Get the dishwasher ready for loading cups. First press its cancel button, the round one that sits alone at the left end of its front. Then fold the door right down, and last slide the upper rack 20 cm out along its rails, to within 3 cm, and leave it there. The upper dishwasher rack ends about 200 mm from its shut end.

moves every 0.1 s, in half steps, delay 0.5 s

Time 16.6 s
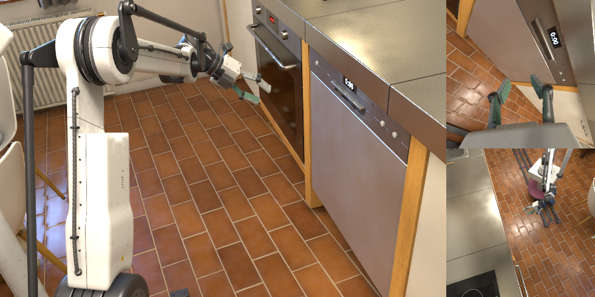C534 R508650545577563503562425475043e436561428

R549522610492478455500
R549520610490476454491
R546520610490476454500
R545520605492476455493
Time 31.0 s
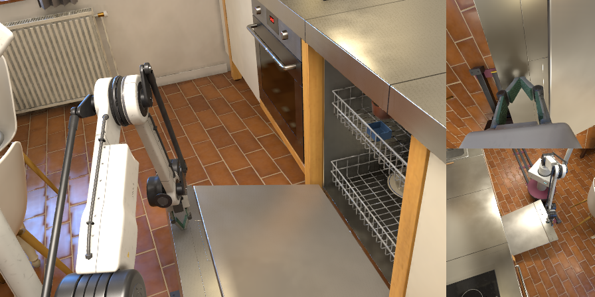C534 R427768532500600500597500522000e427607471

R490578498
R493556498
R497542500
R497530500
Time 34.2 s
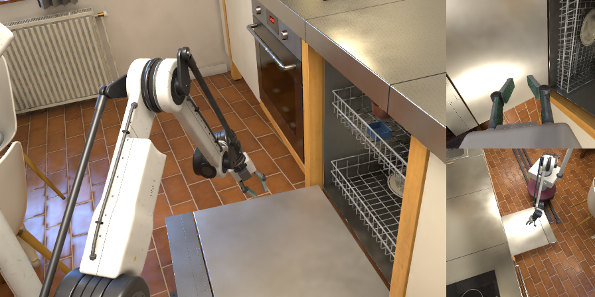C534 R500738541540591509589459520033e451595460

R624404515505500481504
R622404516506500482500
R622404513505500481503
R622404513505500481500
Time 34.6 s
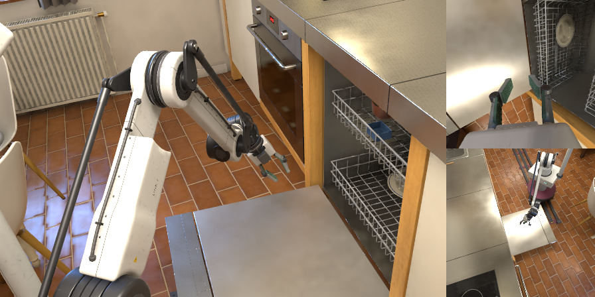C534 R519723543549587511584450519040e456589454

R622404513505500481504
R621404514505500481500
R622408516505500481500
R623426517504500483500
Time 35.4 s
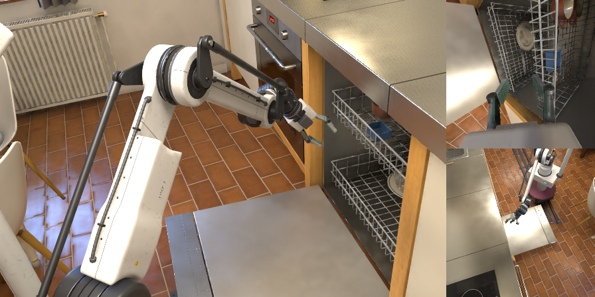C534 R557694548564575514574434517053e465584445

R570558515
R554552512
R543542508
R528528506
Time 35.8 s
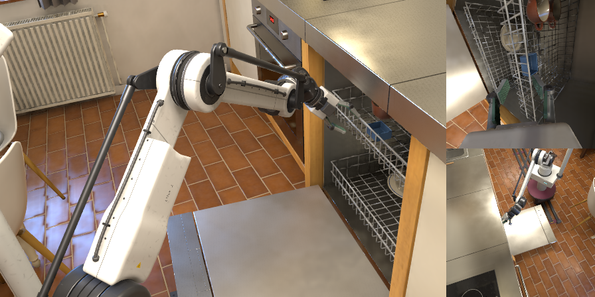C534 R576687550569571516569429516053e471588445

hold
hold
R500502500500500500460
R500500500500500500460
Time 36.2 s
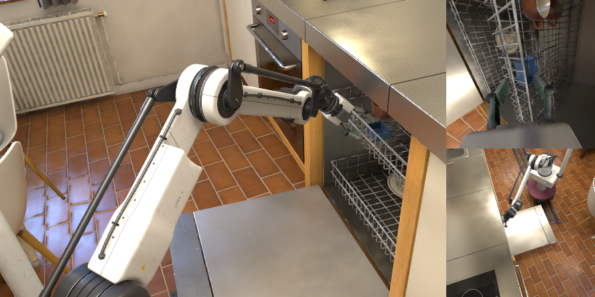C534 R587695553570570516568428515056e478598449

R500500500500500500460
R500500500500500500460
R500500500500500500465
hold
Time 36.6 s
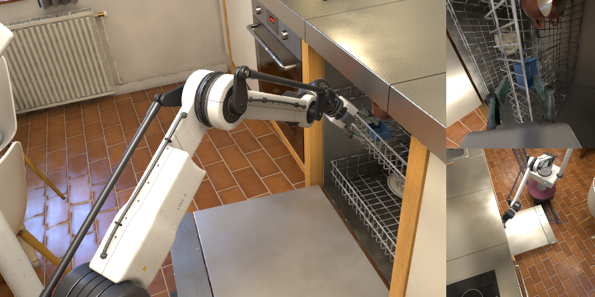C534 R590698553570570516568428515056e481602450

hold
hold
hold
hold
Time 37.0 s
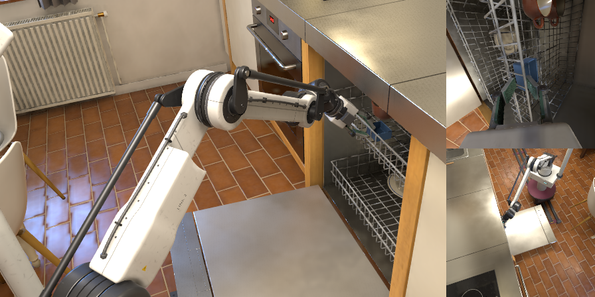C534 R590698553570570516568428515023e481602450

R471506493
R449506488
R421506482
R407506478
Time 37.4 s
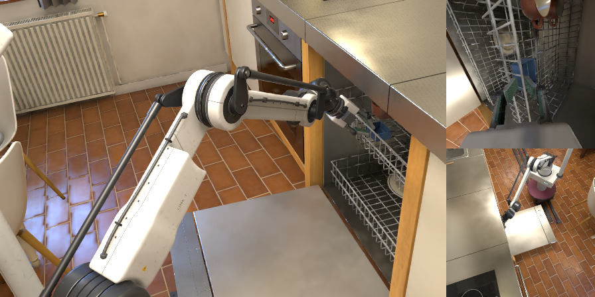C534 R590697553570569516568428515013e481602450

R397506476
R394506476
R392506475
R392506475
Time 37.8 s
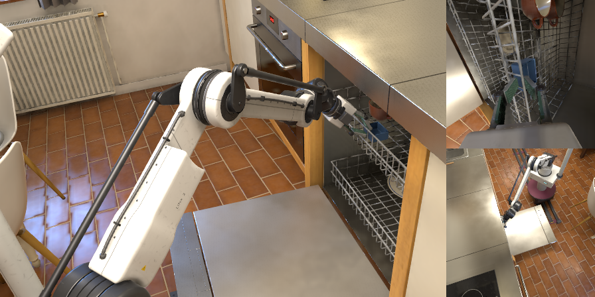C534 R587697552570570516568428515013e480600450

R392506475
R392506475
R392506475
R393506477
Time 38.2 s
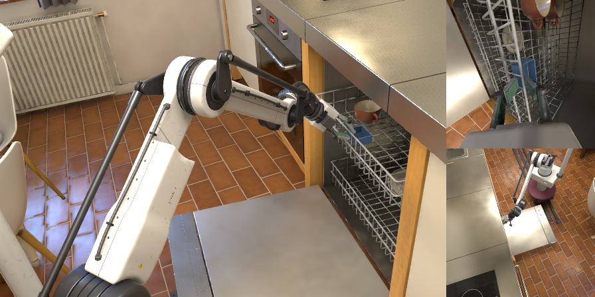C534 R574697550570570516568428515013e473592448

R403506479
R418506482
R443506487
hold
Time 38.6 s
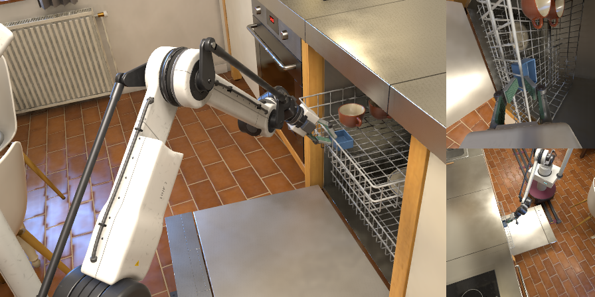C534 R557697546570570516568429515013e466585446

hold
hold
hold
hold
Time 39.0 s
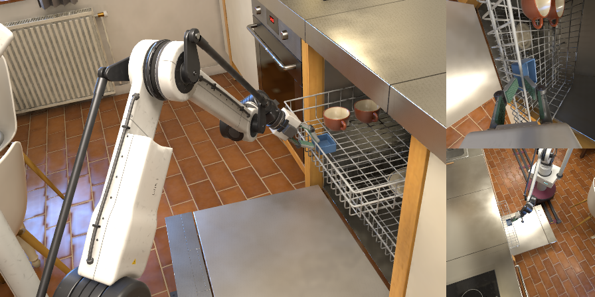C534 R544697543570570516568429515012e460580444

R492506499500500497537
hold
hold
hold
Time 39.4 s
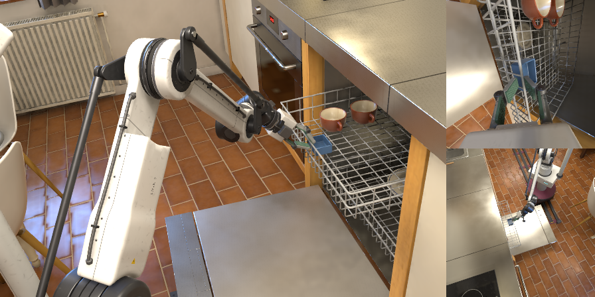C534 R541697542569570516568429516012e458579444

hold
hold
R499498498500500500515
R483482496
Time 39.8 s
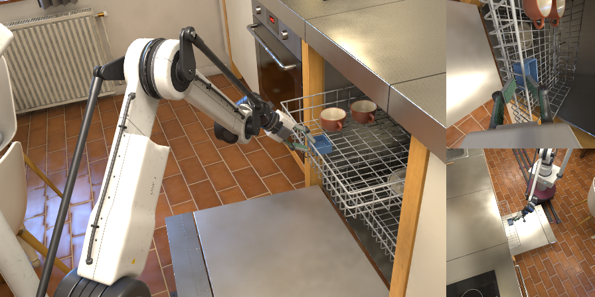C534 R540698542570570516568428516023e458579444

R465460492500500500537
R440430487
R424410483500500500536
R413396479
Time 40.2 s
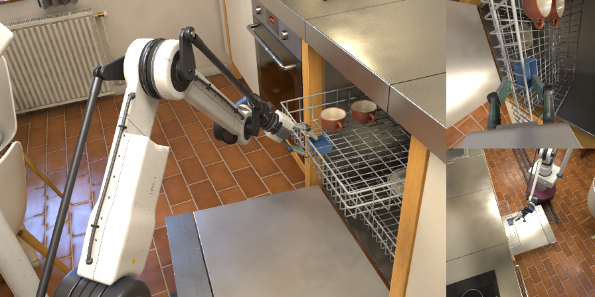C534 R540698542570569516568428515050e457579444

R410396479500500500529
R421408480
R436428485
R461456491
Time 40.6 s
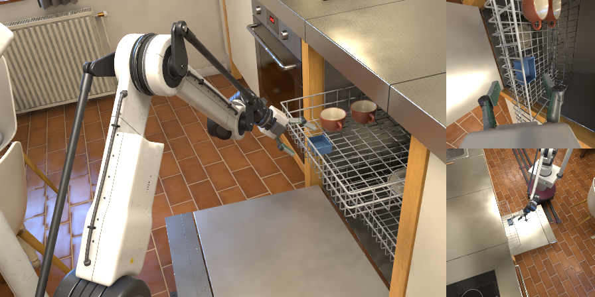C534 R534691541570569516568428515093e455576442

hold
R493492498
hold
hold
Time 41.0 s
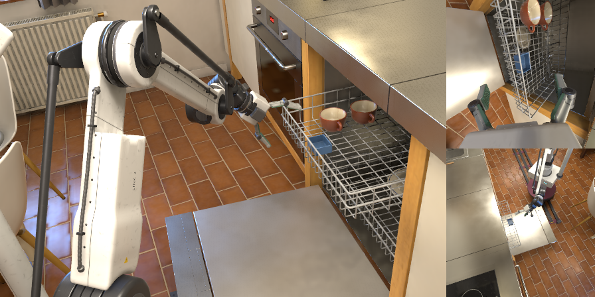C534 R521676538570569516568428515126e446565431

hold
hold
hold
hold
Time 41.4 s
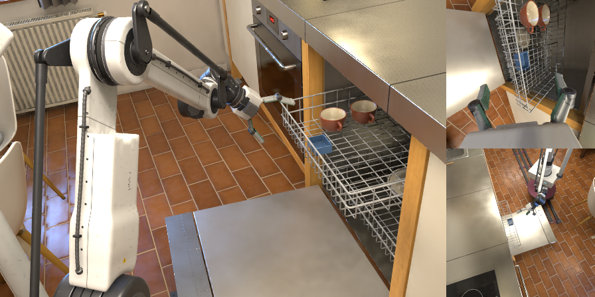C534 R517672537570569516568428516126e443562427

hold
hold
hold
hold
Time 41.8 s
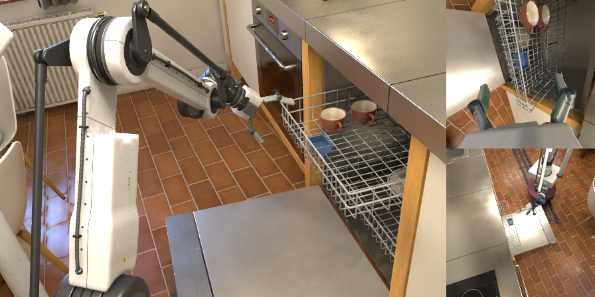C534 R517671537570569516568428515126e443562427

hold
hold
hold
hold
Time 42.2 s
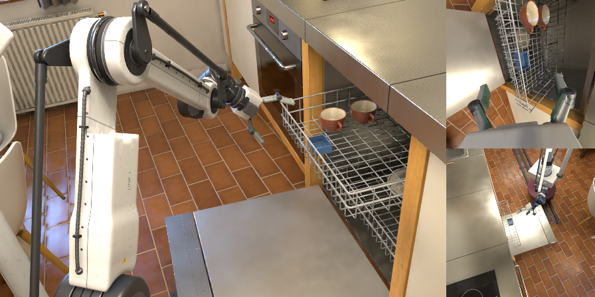C534 R517672537570569516568428515126e443562427

hold
hold
hold
hold
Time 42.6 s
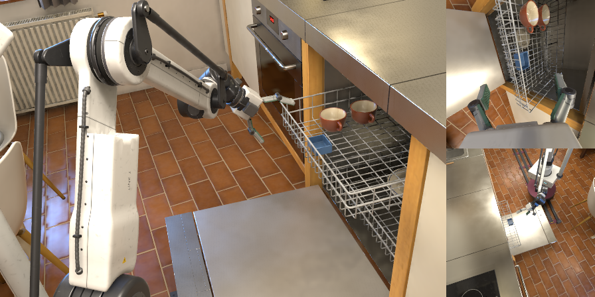C534 R517672537570569516568428515126e443562427

hold
hold
hold
hold
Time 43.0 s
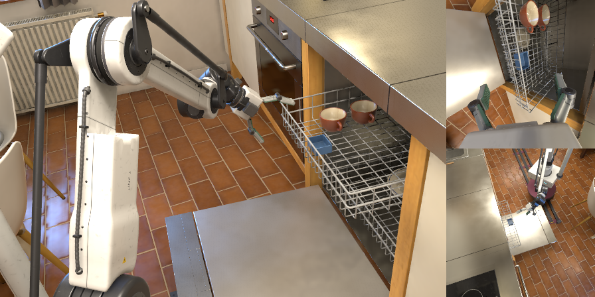C534 R517672537570569516568428515126e443562427

done
